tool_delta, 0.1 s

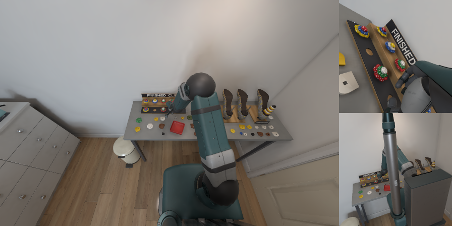R 7 748 608, 8 98 18, -42 -13 90, 14, tips 17 27 106, 17 68 108, 6 44 74. Base. Camera 802, 0 79 61, 100 0 0

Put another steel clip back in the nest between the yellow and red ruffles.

R475458503508500505500t499500500i500500500m500500500 B500500500
